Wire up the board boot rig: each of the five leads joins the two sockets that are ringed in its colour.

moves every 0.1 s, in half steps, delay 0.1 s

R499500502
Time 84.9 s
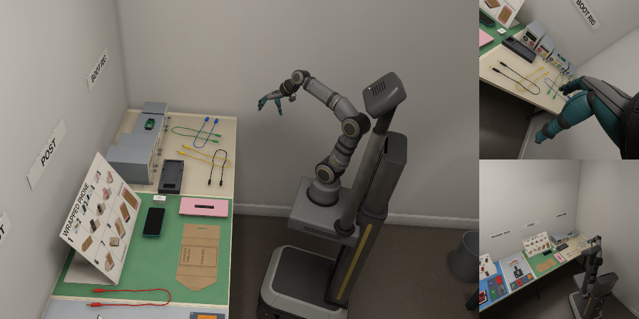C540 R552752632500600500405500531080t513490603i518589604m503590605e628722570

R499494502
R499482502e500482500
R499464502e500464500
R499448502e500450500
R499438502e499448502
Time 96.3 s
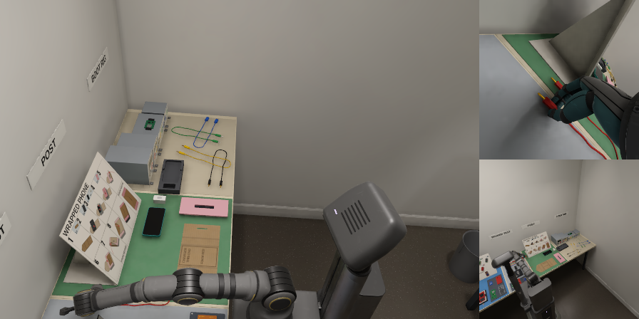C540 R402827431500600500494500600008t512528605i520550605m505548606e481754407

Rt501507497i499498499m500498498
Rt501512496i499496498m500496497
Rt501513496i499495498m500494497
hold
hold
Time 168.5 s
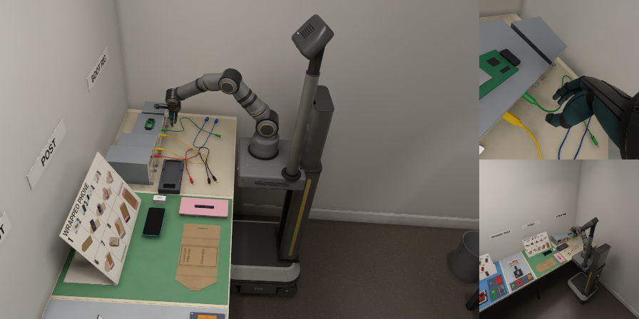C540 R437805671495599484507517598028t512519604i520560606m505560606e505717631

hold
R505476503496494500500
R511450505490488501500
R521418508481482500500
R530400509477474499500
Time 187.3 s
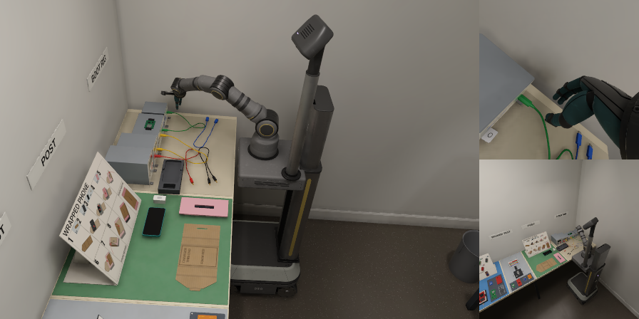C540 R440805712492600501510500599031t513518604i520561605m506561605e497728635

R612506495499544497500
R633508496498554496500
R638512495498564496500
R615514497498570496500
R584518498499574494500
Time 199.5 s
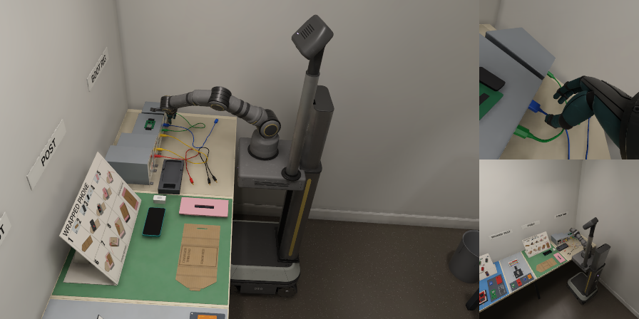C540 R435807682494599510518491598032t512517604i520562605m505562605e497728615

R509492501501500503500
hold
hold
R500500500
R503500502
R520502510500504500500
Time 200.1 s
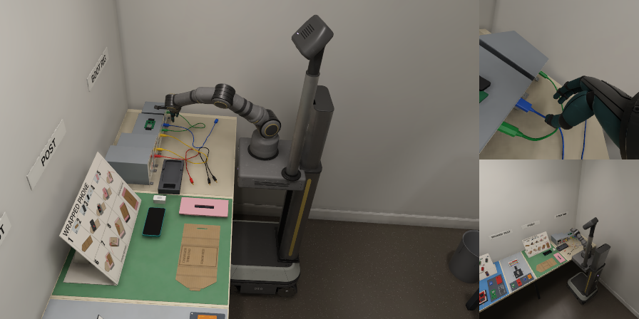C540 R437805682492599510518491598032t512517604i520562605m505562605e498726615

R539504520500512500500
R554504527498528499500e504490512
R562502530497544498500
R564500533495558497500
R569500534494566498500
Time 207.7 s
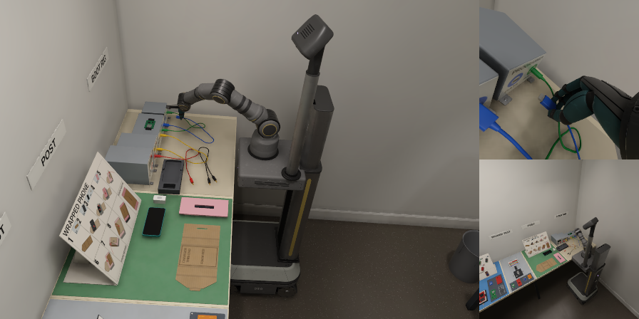C540 R443815699489599507501493600009t512527604i520551606m505546604e497726624

hold
R500500500
R496500500501500498500
R477502502501504491500
R458504502501510484500
R447506502501512479500
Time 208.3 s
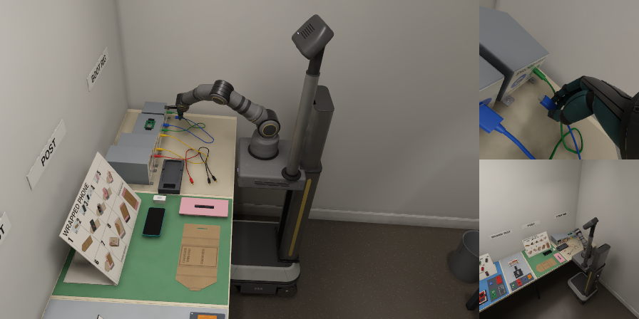C540 R440815699494600507503493600009t512527604i520551606m505546604e495729625

R448506500502512482500
R460504500501508487500
R469502500
R476500501
R478500501
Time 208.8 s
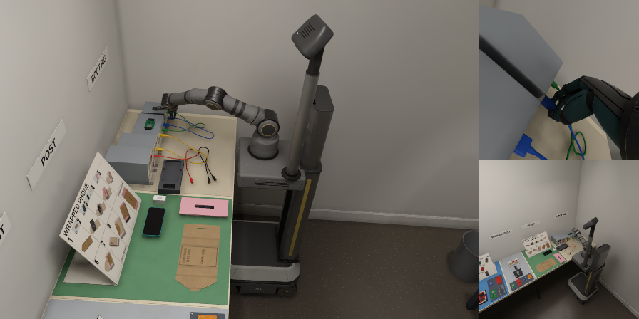C540 R431816699504600508508492599009t512527604i520551606m505546604e489739629

hold
hold
hold
R492500497t503516495i498490497m500493497
R488500497t503518494m500492497
R484500495i498489496
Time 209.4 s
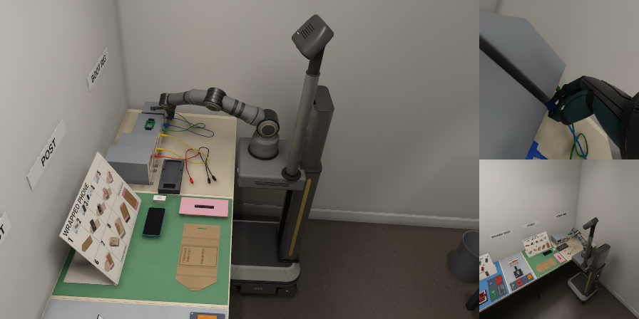C540 R430816699504600508508492599008t511528604i520551606m506546605e489741630

R483500494t503519493i498488496m499492496
R479500492
R476500492
R476500492
R476500490
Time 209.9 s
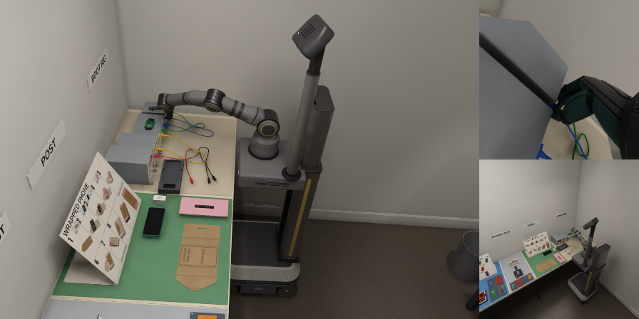C540 R428816699504600508509491599008t511528604i520552606m505546605e488743630

hold
hold
R487502494
R497502498
R503502499
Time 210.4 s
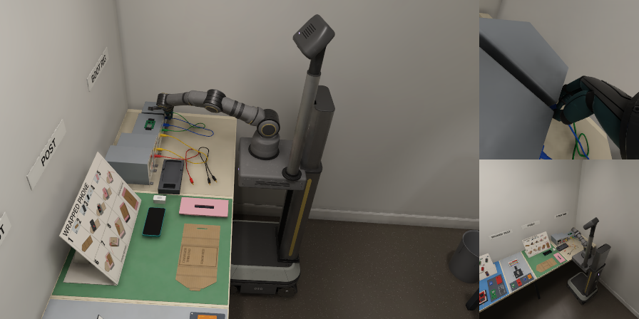C540 R428816699504600508509491599008t510529604i520552606m505547605e488743630

R504502500
R504500500
hold
hold
hold
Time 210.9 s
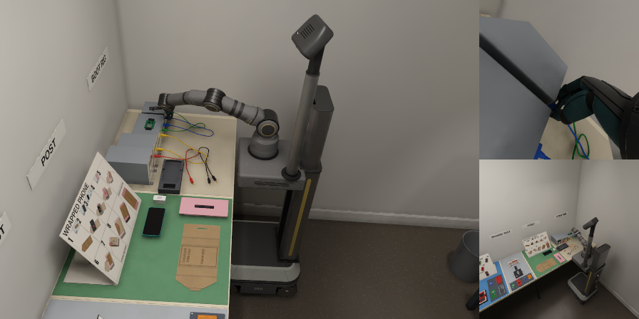C540 R429816699503600508508492599008t512528604i521552606m506546605e489741630

Rt502516494i498489496m499493497
Rt501505498i499497498m500502499
Rt501493500i500507499m500512500
Rt501489501i499510500m500515501
Rt500488501i500510500m500513501
Rt500493501i499505500
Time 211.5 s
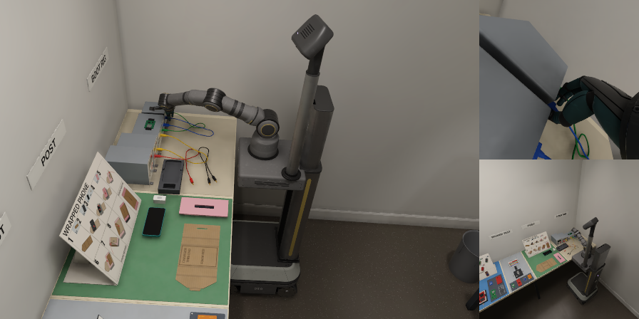C540 R429816699503600508508492599029t513519605i520561606m506560605e489741630

Rt500497500m500502500
hold
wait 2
R503492499
R509478501
R521462501501500506500
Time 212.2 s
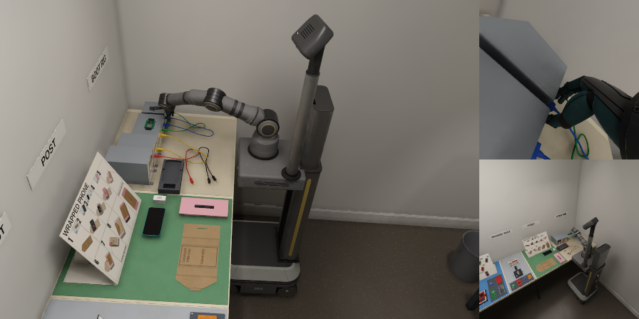C540 R430814699503600508508492599033t513516605i520562605m506562605e489740629

R535450501501500513500
R543452499502498515500
R542458498500498514500
R529472499
R514486500500500504500
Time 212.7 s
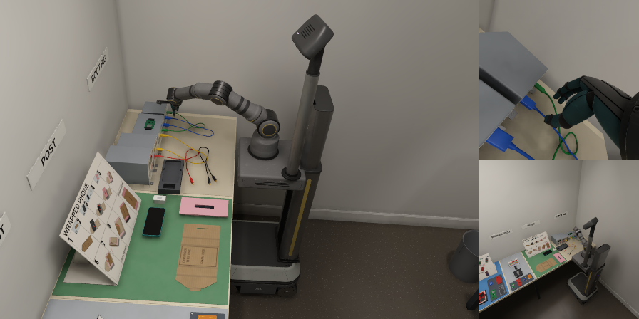C540 R437805699494599509508492599033t513516605i520562605m506562605e496727624

hold
hold
hold
R506498502488500500500t500506500i500495500m500495500
R512494500476498501500
R522490499458496502500t500502500i500499500m499500500
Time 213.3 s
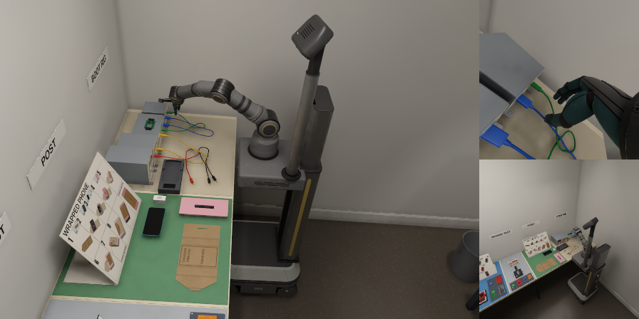C540 R438805698493600503508498600026t513520605i520559606m506559605e498725627

R527486498448490503500t500507498i500497499m500497499
R538480493447476502500t500501500i500498500m500498500
R544476487452458498500t500506498i500496499m500497499
R548474483469440497500t501511497i500494499m500495498
R548472480484430495500t500498500i501500500m500500501
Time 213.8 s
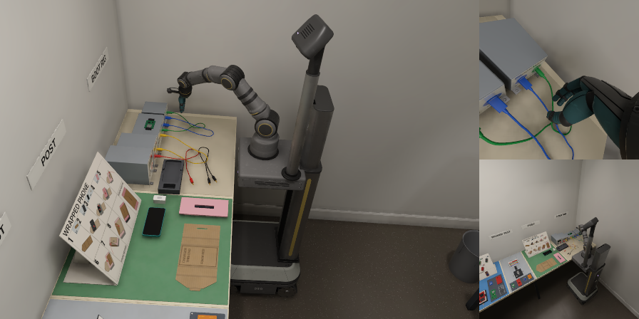C540 R447801695498595467486532594015t513528603i520554605m505555604e509716641

R549474479496424495500i500502501
R549474479500422496500i500503501
R549476479501422498500t500497501m500501500
R549474479501422498500
R550474477502422497500
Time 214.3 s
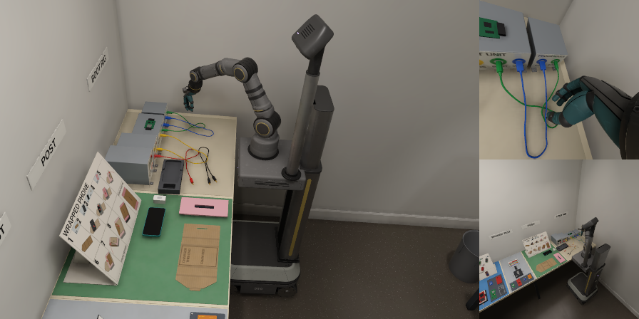C540 R458795691519594472437533570021t513522604i520556605m506556605e522708643

R550474477502422497500
R548476476502424497500
R548476476501424498500
R551474475501422498500
R551474475501422498500
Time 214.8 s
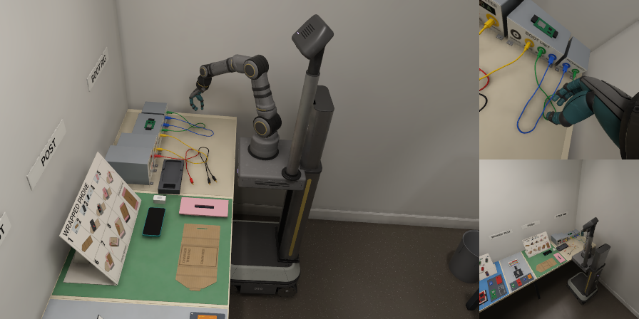C540 R470789686532594489409534524022t513522604i520556605m506557605e533703641

R551474475501422498500
R551476475502424501500
R556472474499426509500
R563472476497432519500
R563472478491450532500
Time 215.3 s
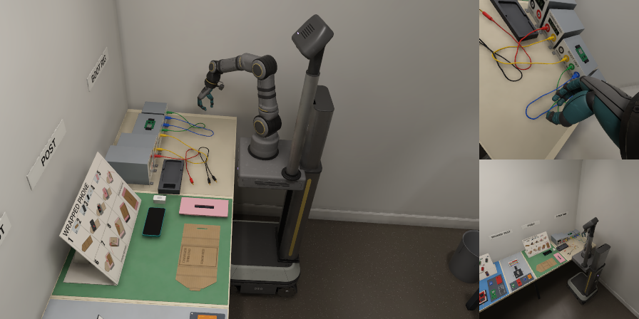C540 R484783680525596509410527467022t513522604i520556605m506557605e541701635

R557474481483468541500
R544480487482482540500
R530484493486490534500
R517492496
R507496497496498507500
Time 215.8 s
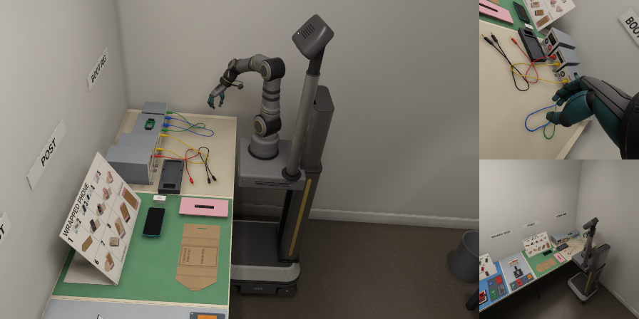C540 R491779678500600501411501455022t513522604i520556605m506557605e548700630

R500500500
hold
hold
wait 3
R498502499
hold
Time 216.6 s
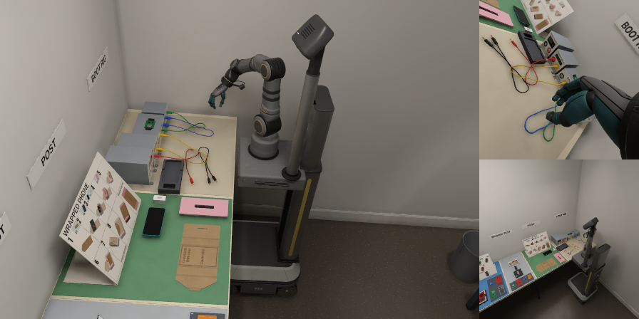C540 R491779678500600500411500455022t513522604i520556605m506557605e548700631

hold
hold
hold
B500506500
B500517500
B500529499
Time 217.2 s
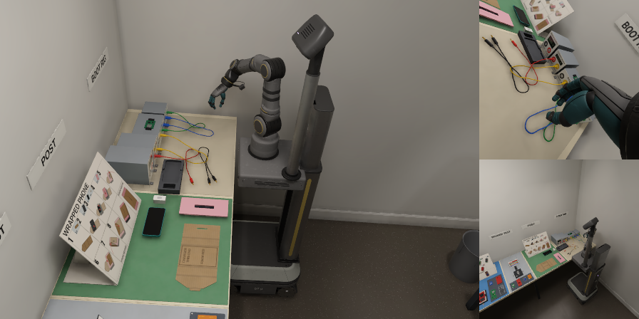C540 R491780676500600500411500455022t513522604i520556605m506557605e548700628

B501540499
B501550499
B501557499
B501562498
B501566498
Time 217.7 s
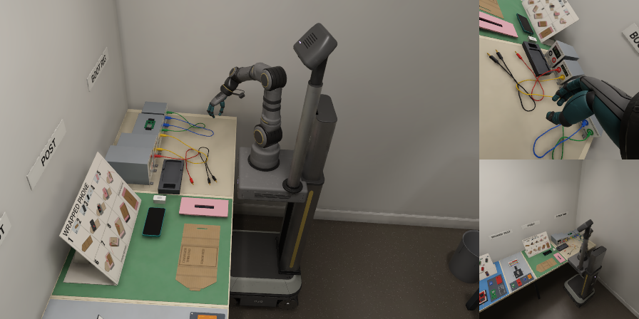C540 R491780652500600500411500455022t513522604i520556605m506557605e547700601

B501567498
B501565498
B501561498
B501556499
B501548499
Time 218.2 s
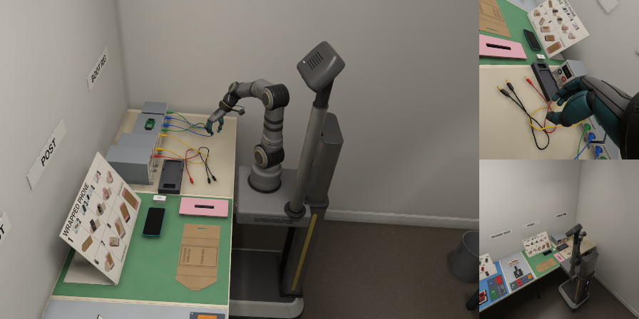C540 R491780618500600500410500456022t513522604i520556605m506557605e546700567

B501538499
B500527499
B500516500
hold
hold
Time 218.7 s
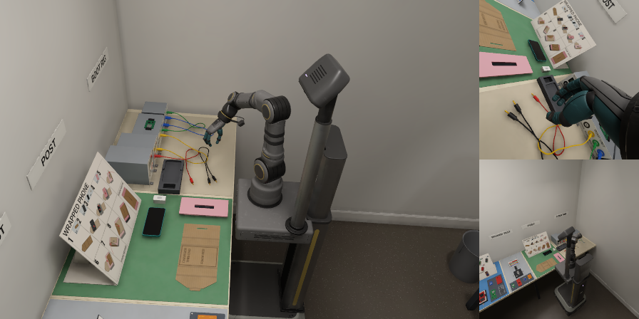C540 R490780602500600500410500456022t513522604i520556605m506557605e546700555

hold
hold
hold
R500518500
R499540502
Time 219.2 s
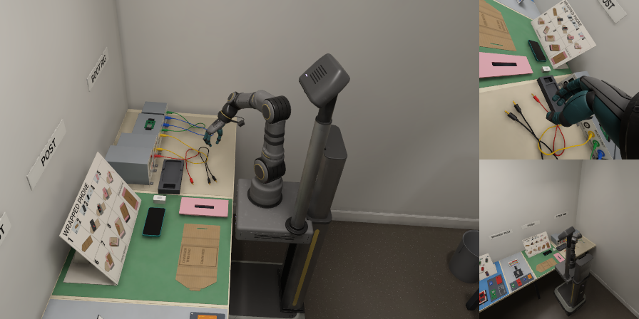C540 R490780602500600500410500456022t513522604i520556605m506557605e546700555

R499566502
R499584502
R500602500
R500612500
R500610500
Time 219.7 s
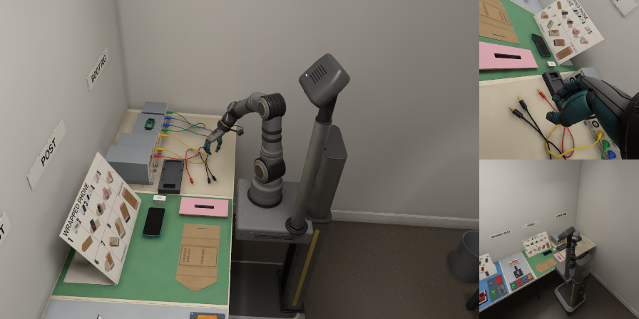C540 R490799603500600500410500456022t513522604i520556605m506557605e539702564

R500596500
R501576498
R500554500
R500532500
hold
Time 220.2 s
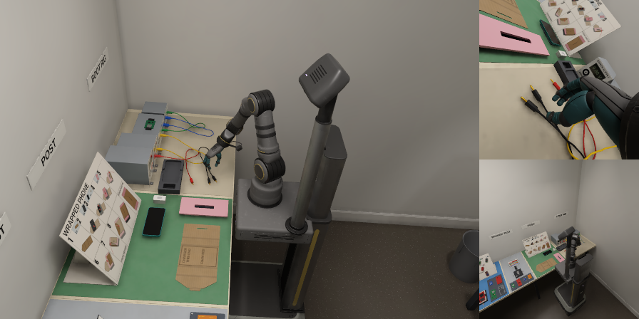C540 R491815602500600500410500456022t513522604i520556605m506557605e533706575

hold
hold
R504518493500498500500
R510536485500496500500
R509546482
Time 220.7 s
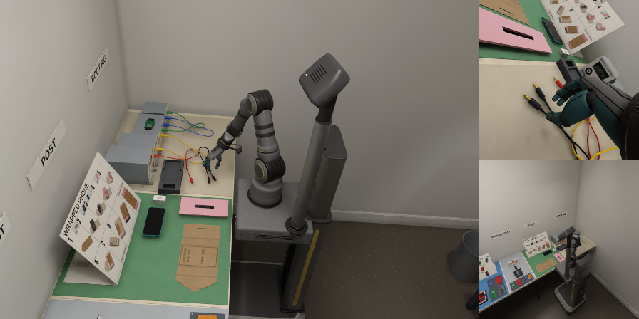C540 R491819602500600500411500455022t513522604i520556605m506557605e532707576

R507542485
R503536492500498500500
R502532497
R501522498
R500510500
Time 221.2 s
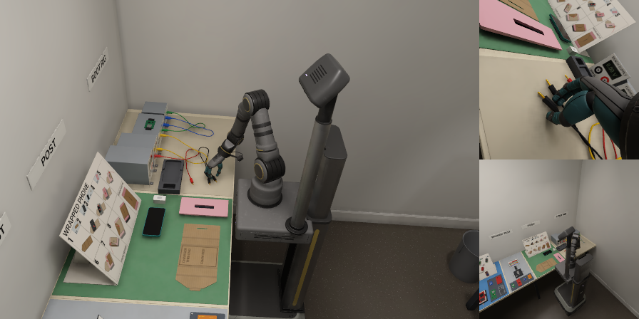C540 R492827600500600500411500454021t513522604i520556605m506556605e529711582

hold
hold
R498504499t500505500i500495500m500495500
R497502498
R495504497t500505500i500494500m500495500
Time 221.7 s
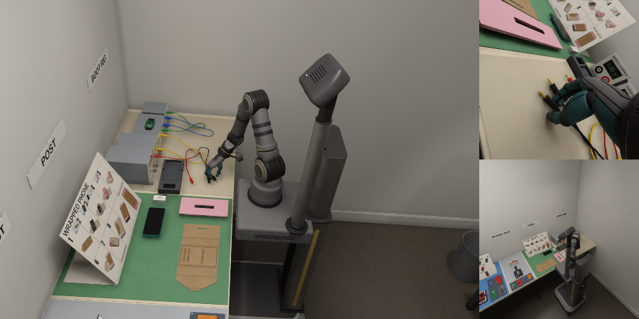C540 R492827599500600500411500454016t513525605i520554606m506553605e529711582

Rt500505500i500494500m500495500
Rt500505500i500494500m500495500
R498504499t500505500i500493500m500495500
Rt500500499i500498499
Rt500506498i499496498m500498499
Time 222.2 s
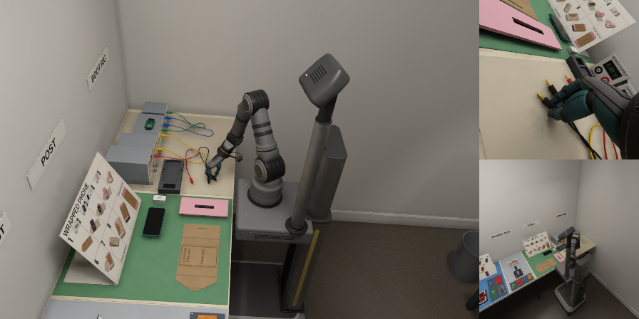C540 R492826599500600500411500454008t513527605i520549607m506547606e529710581

Rt501511496i499495497m499497497
R499500502t502515495i499493497m499496497
R496480502502504494500t502514496
R492454505504508490500t502513496
R489418507506514483500i498493498m500495498
